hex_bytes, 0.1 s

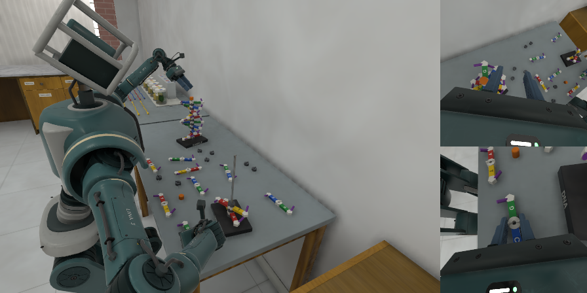R -72 629 565, -33 69 64, 89 -1 46, 24. L -151 297 1222, 70 70 -16, -23 0 -97, 44. Base. Camera 1429, 2 46 89, 100 -4 0

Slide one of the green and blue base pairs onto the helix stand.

84681D798800800800DD7800800800800800800989800800800
